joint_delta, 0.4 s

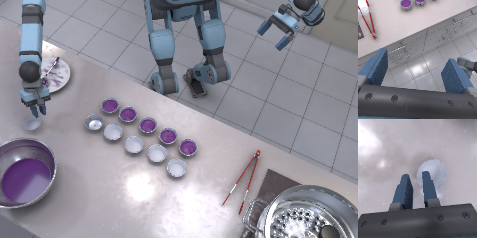R joints 34 88 -45 78 -92 52 -34, 534 -824 74, 45 -13 -89, 33 -90 29, 20. L joints 66 25 -38 103 -100 83 -18, 615 80 329, 27 -71 -65, -96 -22 -16, 94. Torso joints 299. Camera 1346 -576 1249, -46 20 -86, 31 95 6

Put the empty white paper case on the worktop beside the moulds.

R490476494472497480485500 L500500500500500500500500
